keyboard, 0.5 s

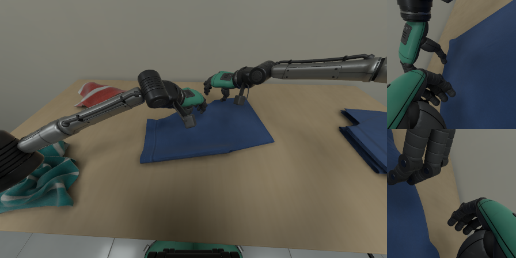R 93 330 481, -5 91 41, -86 -25 44, 56, tips 15 11 124, 21 82 125, 4 82 125, -12 83 122, -28 85 109. L 0 329 355, -1 96 26, -76 17 -63, 56, tips 15 -11 124, 22 -82 125, 4 -82 125, -13 -83 121, -28 -85 109. Base. Head 0 35. Camera 1195, 0 75 66, 100 0 0

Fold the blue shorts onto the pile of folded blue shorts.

R> a11 f2 s18 i3 q16 l6 z6 thumb -1 -1 0 index 0 2 0 middle 0 2 0 ring 0 2 0 little 0 2 0 L> d41 f2 s36 e16 j4 z6 thumb 0 2 0 index 0 -2 0 middle 0 -2 0 ring 0 -2 0 little -1 -1 0
